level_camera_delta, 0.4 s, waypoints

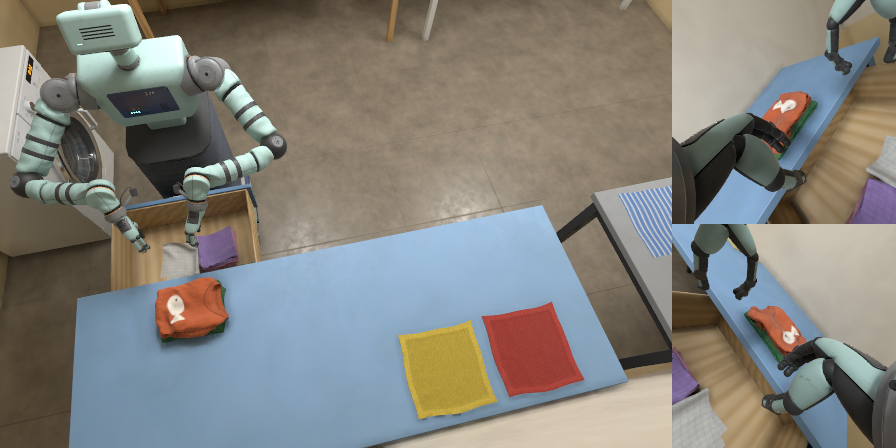R -628 1233 515, 12 99 -5, 49 -11 -87, 37, tips 12 15 105, 18 64 105, 4 64 105. L -459 1231 535, -8 99 -10, 10 11 99, 37, tips 13 -14 105, 18 -64 105, 3 -64 106. Base. Camera 2147, 0 90 43, 100 0 0

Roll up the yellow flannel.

R502483462499535492499t500500500i500500500m500500500 L510483479495466508501t500500500i500500500m500500500 B500500500
